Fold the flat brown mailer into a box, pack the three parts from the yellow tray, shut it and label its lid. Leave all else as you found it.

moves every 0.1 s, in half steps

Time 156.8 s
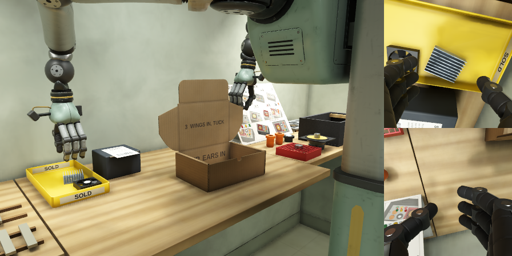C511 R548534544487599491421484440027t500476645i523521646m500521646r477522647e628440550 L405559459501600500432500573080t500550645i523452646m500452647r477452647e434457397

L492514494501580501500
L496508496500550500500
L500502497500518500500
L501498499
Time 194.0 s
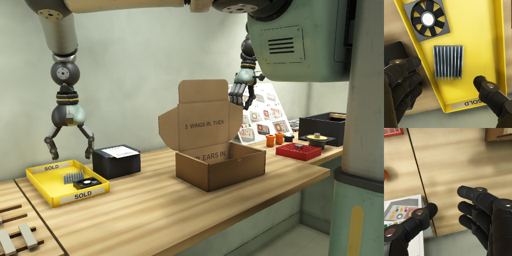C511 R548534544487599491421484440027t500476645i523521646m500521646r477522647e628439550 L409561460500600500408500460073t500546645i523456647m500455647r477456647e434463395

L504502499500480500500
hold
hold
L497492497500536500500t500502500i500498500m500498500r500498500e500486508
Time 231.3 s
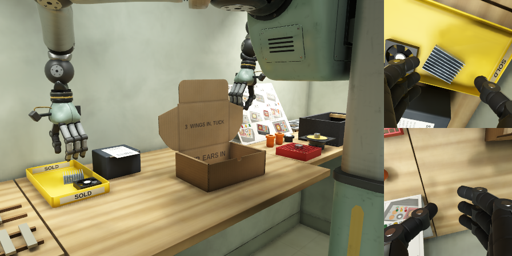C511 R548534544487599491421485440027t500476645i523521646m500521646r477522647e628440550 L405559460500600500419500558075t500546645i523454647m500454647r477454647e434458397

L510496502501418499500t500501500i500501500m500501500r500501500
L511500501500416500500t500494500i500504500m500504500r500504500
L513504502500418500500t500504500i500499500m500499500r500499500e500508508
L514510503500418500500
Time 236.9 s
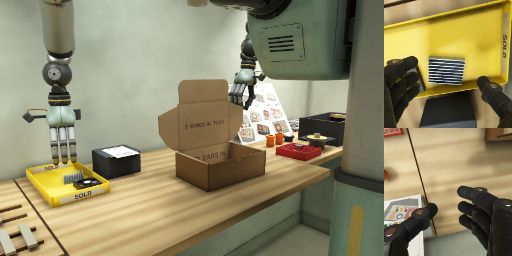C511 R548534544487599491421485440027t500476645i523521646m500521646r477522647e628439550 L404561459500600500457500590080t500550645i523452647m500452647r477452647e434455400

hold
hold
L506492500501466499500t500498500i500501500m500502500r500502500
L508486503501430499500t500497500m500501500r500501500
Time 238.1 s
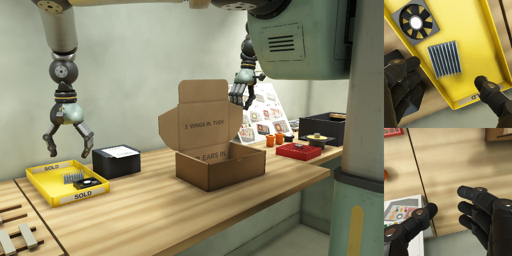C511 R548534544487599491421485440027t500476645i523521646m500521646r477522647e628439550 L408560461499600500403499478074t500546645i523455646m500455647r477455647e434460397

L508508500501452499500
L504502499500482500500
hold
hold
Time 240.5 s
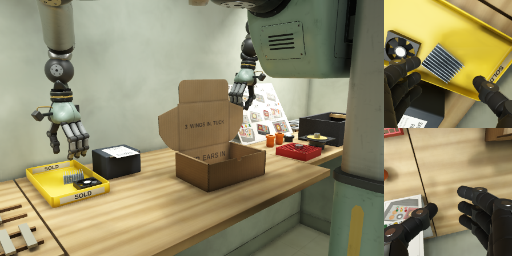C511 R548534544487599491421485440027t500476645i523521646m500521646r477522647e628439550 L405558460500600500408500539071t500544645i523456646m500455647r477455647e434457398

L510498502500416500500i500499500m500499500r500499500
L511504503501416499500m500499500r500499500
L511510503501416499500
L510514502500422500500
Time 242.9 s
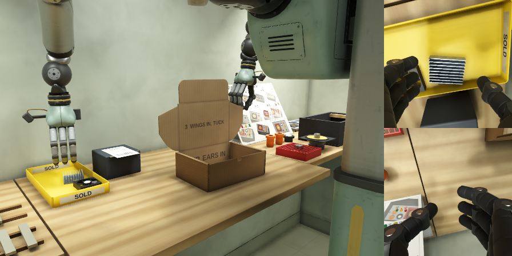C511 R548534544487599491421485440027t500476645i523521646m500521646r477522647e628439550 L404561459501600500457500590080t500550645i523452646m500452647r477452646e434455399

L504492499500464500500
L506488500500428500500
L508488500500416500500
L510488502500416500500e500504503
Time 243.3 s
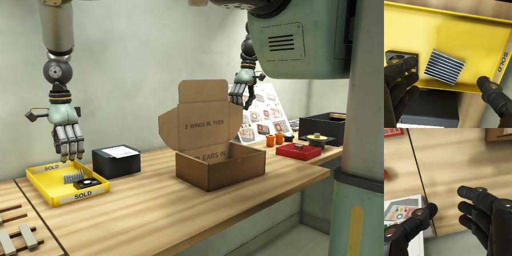C511 R548534544487599491421485440027t500476645i523521646m500521646r477522647e628439550 L405559459500600500424500566080t500550645i523452646m500452647r477452646e434456398

L508490503500414500500
L508494503500414500500
L510500502500414500500
L511504503500414500500
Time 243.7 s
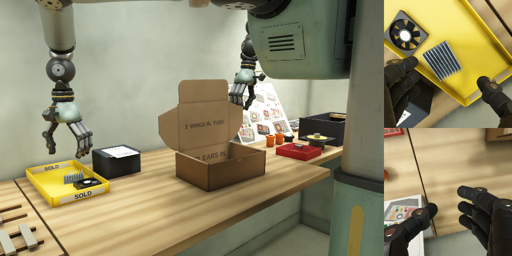C511 R548534544487599491421485440027t500476645i523521646m500521646r477522647e628439550 L406558460500600500400500507080t500550645i523452646m500452647r477452646e434458397

L513510502501416499500
L510514502503422500500
L508510500500450500500
L504502499500482500500
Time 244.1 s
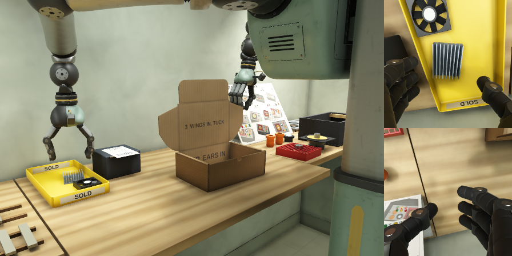C511 R548534544487599491421485440027t500476645i523521646m500521646r477522647e628439550 L408561461500600500410500456080t500550645i523452646m500452647r477452646e434462397

hold
hold
L499492499500536500500e499486511
L497486497500570500500
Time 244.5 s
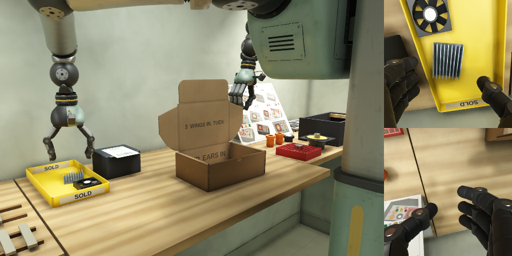C511 R548534544487599491421485440027t500476645i523521646m500521646r477522647e628439550 L408561461500600500407500464080t500550645i523452646m500452647r477452646e434461397

L494484497499584501500
L496488496499584501500
L494492497500586500500
L494494497500584500500
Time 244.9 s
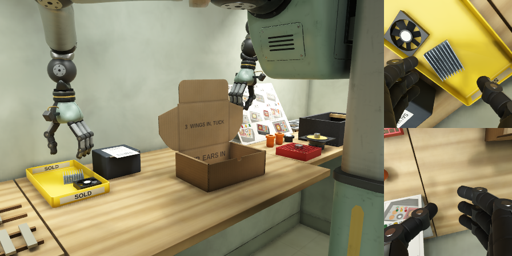C511 R548534544487599491421485440027t500476645i523521646m500521646r477522647e628439550 L407558460500600500402500518080t500550645i523452646m500452647r477452646e434457397

L493498495500584500500
L493504495501584501500
L493510495501584501500e504490513
L493512493499578501500e501492516
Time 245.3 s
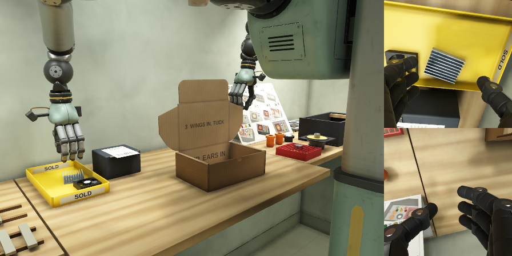C511 R548534544487599491421485440027t500476645i523521646m500521646r477522647e628439550 L404560459500600500437500577080t500550645i523452646m500452647r477452646e434455398

L496508496499550501500e502494517
Le500500508
L501498499500502500500
hold
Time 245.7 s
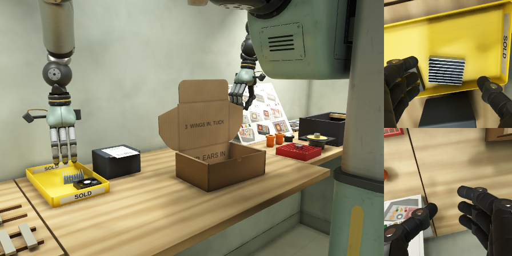C511 R548534544487599491421485440027t500476645i523521646m500521646r477522647e628439550 L404561459500600500456500590080t500550645i523452646m500452647r477452646e434455399

hold
L506494500500464500500t500497500i500502500m500502500r500502500
L508488500500430500500i500501500m500501500r500501500
L511486501500416500500t500490500i500505500m500504500r500505500
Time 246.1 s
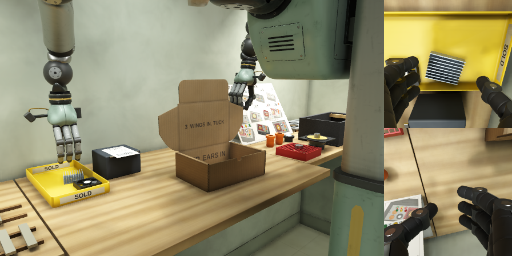C511 R548534544487599491421485440027t500476645i523521646m500521646r477522647e628439550 L404560459500600500440500580079t500549645i523453646m500452647r477453646e434455399

L511488501501416499500t500498500i500502500m500502500r500502500
L510492502503416500500t500494500i500504500m500504500r500504500
L510496502500416500500t500503500i500499500m500501500r500499500e501510504
L511500503500416500500i500499500r500499500e500506508
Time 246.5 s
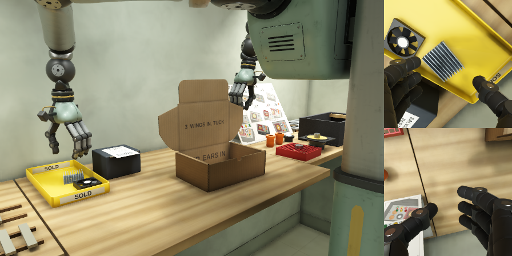C511 R548534544487599491421485440027t500476645i523521646m500521646r477522647e628439550 L406558460500600501405500530071t500544645i523456646m500455647r477456646e434458397

L513504505500416500500t500503500i500499500m500499500r500499500
L514510503500416500500
L513512502501422499500
L508508500501452499500
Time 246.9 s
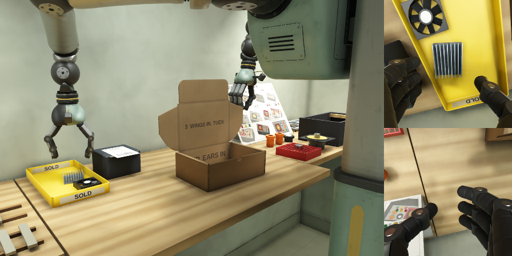C511 R548534544487599491421484440027t500476645i523521646m500521646r477522647e628439550 L409560461500600500407500462073t500546645i523455646m500455647r477455646e434461397

L504502499500482500500
hold
hold
L501498499
hold
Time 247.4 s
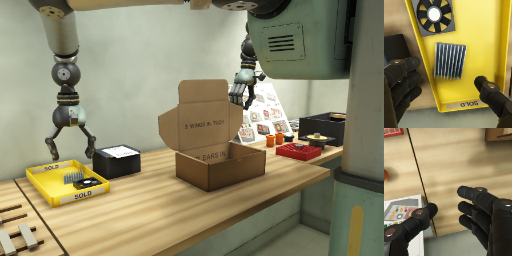C511 R548534544487599491421485440027t500476645i523521646m500521646r477522647e628439550 L409561461500600500411500455073t500546645i523455646m500455647r477455646e434462397

L500494497500518500500t500504500i500497500m500497500r500497500
L497488497500552500500m500496500
L494486497500578500500i500497500m500497500r500497500
L493488495499586501500
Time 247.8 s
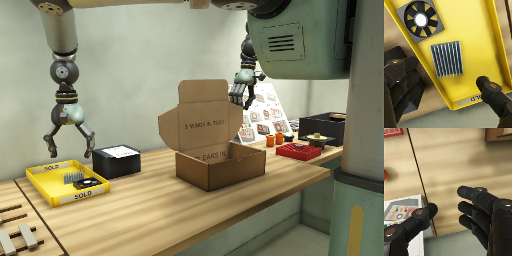C511 R548534544487599491421485440027t500476645i523521646m500521646r477522647e628439550 L408559461500600500401500487079t500549645i523453647m500452647r477453647e434460397

L493490495501584501500e500480506
L495494494500586500500
L493496495499584501500
L492502497499584501500
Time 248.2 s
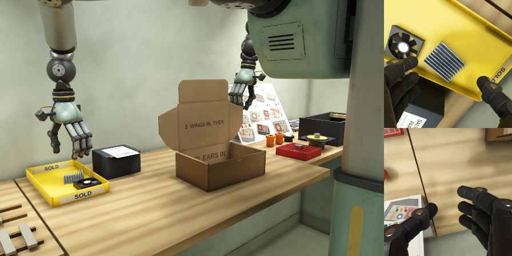C511 R548534544487599491421485440027t500476645i523521646m500521646r477522647e628439550 L406558460500600500412500548080t500550645i523452647m500452647r477452647e434456398

L490506495500586500500
L492512494500586500500
L493510495501566501500
L497504497501532501500
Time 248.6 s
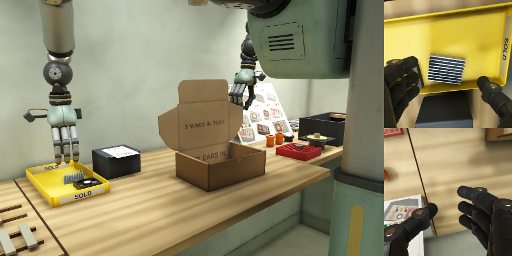C511 R548534544487599491421485440027t500476645i523521646m500521646r477522647e628439550 L404561459500600500450500587080t500550645i523452647m500452647r477452647e434455399

L500500497
hold
hold
L506492500500464500500t500497500i500503500m500503500r500503500
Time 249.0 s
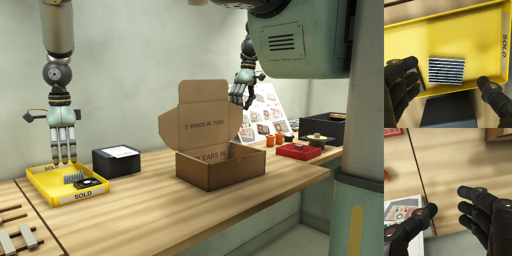C511 R548534544487599491421485440027t500476645i523521646m500521646r477522647e628439550 L404561459500600500457500590080t500550645i523452647m500452647r477452647e434455399

L508486500500430500500t500493500
L510486502500416500500t500498500i500501500m500501500r500501500e500504503
L510490502501418499500t500498500i500501500m500501500r500501500e500502503
L511492503501418499500t500492500i500505500m500505500r500505500
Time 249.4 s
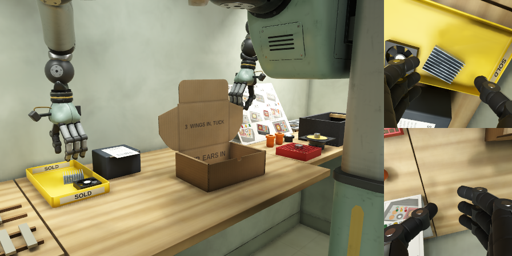C511 R548534544487599491421485440027t500476645i523521646m500521646r477522647e628439550 L405559460500600500420500559074t500546645i523454646m500454647r477454646e434456397

L510494502500416500500t500501500i500501500m500501500r500501500
L510500502500416500500t500494500i500504500m500504500r500504500
L513504502501416499500t500504500i500499500m500499500r500498500
L513510502501416499500
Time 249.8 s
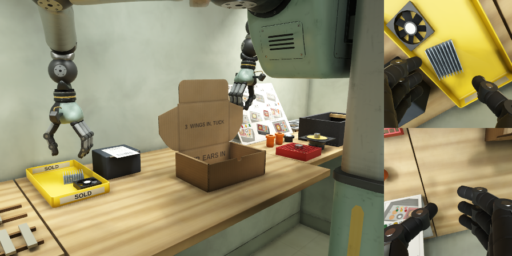C511 R548534544487599491421485440027t500476645i523521646m500521646r477522647e628439550 L407559460500600500400500501068t500543645i523457647m500457647r477457646e434459397

L513514502500422500500i500498500m500498500r500498500
L508510500500450500500
hold
hold
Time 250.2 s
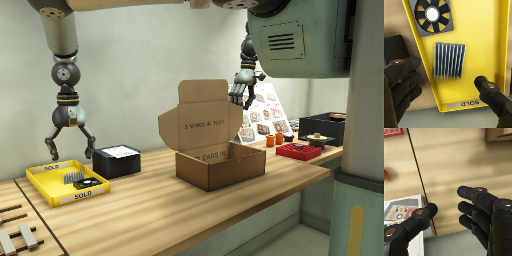C511 R548534544487599491421485440027t500476645i523521646m500521646r477522647e628439550 L409561461500600500410500457073t500546645i523456647m500456647r477455647e434462397

hold
L499492499500534500500t500503500i500496500m500496500r500496500
L494486497500568500500t500504500
L493484495499582501500e497478511
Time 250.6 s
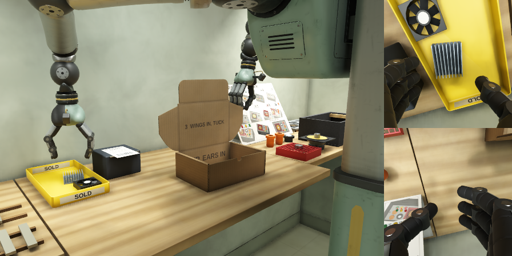C511 R548534544487599491421485440027t500476645i523521646m500521646r477522647e628439550 L408560461500600500404500473076t500547645i523454647m500454647r477454647e434461397

L495488494499584501500e499476511
L496490496500582500500
L494494497500582500500
L493502495499584501500
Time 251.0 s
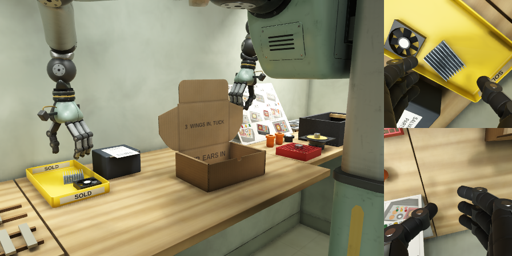C511 R548534544487599491421485440027t500476645i523521646m500521646r477522647e628439550 L406558460500600500409500541081t500550645i523452647m500452647r477452647e434456397

L490504495500584500500
L490510495500582500500
L490512495500578500500
L494508497501548501500
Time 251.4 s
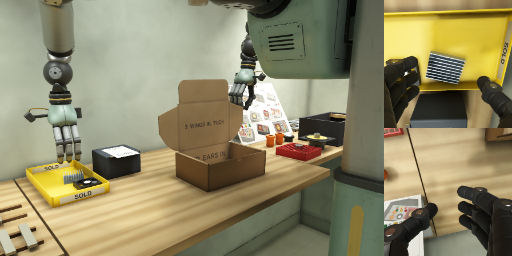C511 R548534544487599491421485440027t500476645i523521646m500521646r477522647e628439550 L404560459501600500443500582081t500550645i523452647m500452647r477452647e434455399

L500502497501518501500
L503498497
hold
L501496499500492500500t500497500i500502500m500502500r500502500
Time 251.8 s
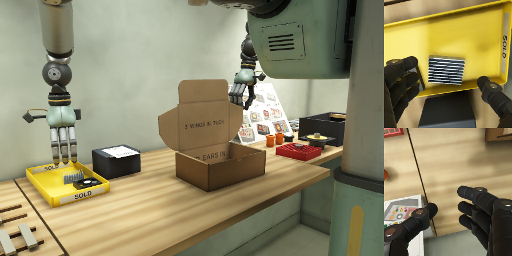C511 R548534544487599491421485440027t500476645i523521646m500521646r477522647e628439550 L404561459500600500455500589081t500550645i523452647m500452647r477452647e434455399

L506492500500464500500t500494500i500505500m500505500r500505500
L508488500500434500500e499500501
L510486502500420500500i500505500m500505500r500505500
L510488502500418500500i500504500m500504500r500504500
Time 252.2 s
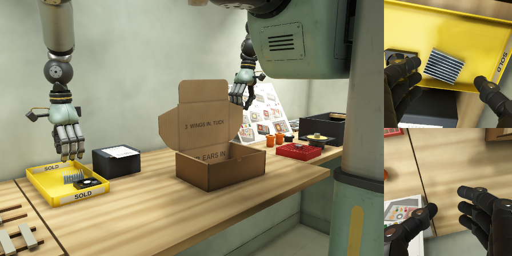C511 R548534544487599491421485440027t500476645i523521646m500521646r477522647e628439550 L405559460500600500423500564071t500545645i523456647m500456647r477456647e434456398

L510492502500418500500
L511496501501416499500t500497500r500502500
L513500502501418499500t500495500i500503500m500503500r500503500
L513504502500418500500t500499500i500501500m500501500r500501500
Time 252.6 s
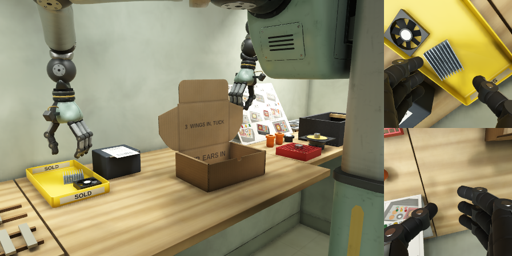C511 R548534544487599491421485440027t500476645i523521646m500521646r477522647e628439550 L407558460500600500400500508066t500543645i523459647m500459647r477459647e434459397

L513510505500416500500t500497500i500502500m500502500r500502500
L514514503501422499500t500500499i500499500m500499500r500499500
L508508500500452500500
L504502499t500501500i500499500m500499500r500499500
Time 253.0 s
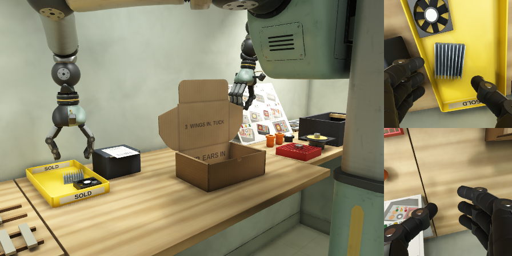C511 R548534544487599491421485440027t500476645i523521646m500521646r477522647e628439550 L409561461500600500409500458064t500541645i523460647m500460647r477460647e434462397

L501498499500498500500
Le500496508
L501498499
hold
